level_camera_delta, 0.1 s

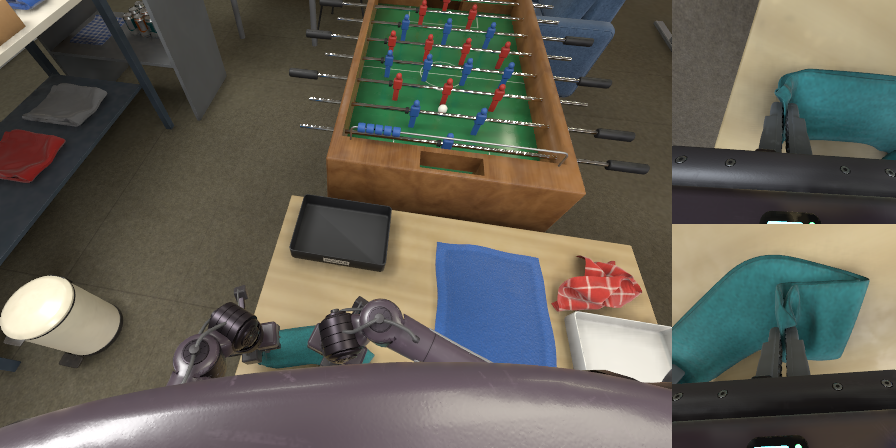R -3 775 132, -6 100 3, 90 6 -44, 4. L -167 788 149, 7 100 1, 99 -7 15, 4. Base. Camera 815, 0 85 53, 100 0 0

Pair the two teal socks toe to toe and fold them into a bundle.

R487507506500500501522 L500500500500500500496 B500500500
